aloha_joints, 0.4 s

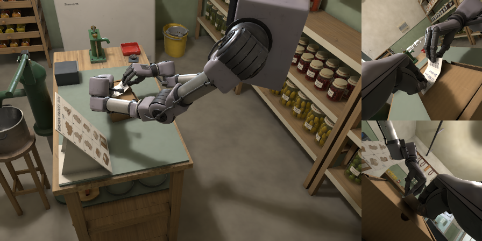R joints 10 4 59 -67 51 50, 575 -124 919, 66 48 -59, 31 54 78, 0, tips 15 37 123, 20 48 124, 5 45 124, -12 43 56, -28 40 51. L joints 34 -8 43 -128 58 96, 607 -49 907, 13 -31 -94, -39 86 -33, 0, tips 14 -43 123, 21 -50 126, 5 -49 125, -11 -51 122, -29 -52 110. Torso joints 549. Base. Camera -22 905 1726, 22 -72 -66, -94 -34 6
[0.585, -0.141, 0.750, -2.240, 1.005, 1.675, 0.00, 0.014, -0.043, 0.123, 0.021, -0.050, 0.126, 0.005, -0.049, 0.125, -0.011, -0.051, 0.122, -0.029, -0.052, 0.110, 0.170, 0.075, 1.031, -1.165, 0.885, 0.876, 0.00, 0.015, 0.037, 0.123, 0.020, 0.048, 0.124, 0.005, 0.045, 0.124, -0.012, 0.043, 0.056, -0.028, 0.040, 0.051, 0.549, 0.000, 0.000, 0.000]

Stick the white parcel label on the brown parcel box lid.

[0.660, -0.157, 0.605, -2.213, 0.942, 1.620, 0.00, 0.014, -0.043, 0.123, 0.021, -0.049, 0.124, 0.005, -0.049, 0.124, -0.011, -0.051, 0.122, -0.029, -0.052, 0.110, 0.178, 0.069, 0.973, -1.084, 0.926, 0.786, 0.00, 0.018, 0.057, 0.115, 0.020, 0.038, 0.119, 0.005, 0.035, 0.117, -0.012, 0.043, 0.056, -0.027, 0.040, 0.051, 0.549, 0.000, 0.000, 0.000]
